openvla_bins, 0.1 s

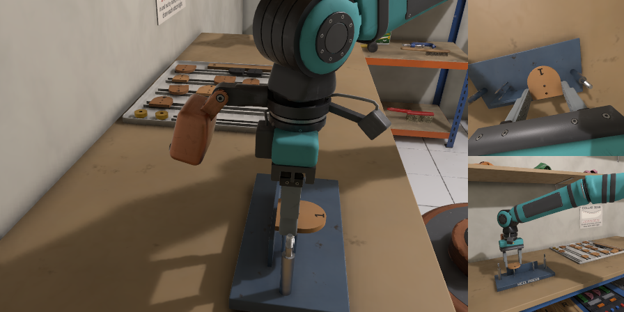R 70 66 547, -1 88 48, -15 48 -87, 59. Camera 1213, 1 -87 -48

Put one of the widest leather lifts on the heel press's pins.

128 130 129 128 128 128 119
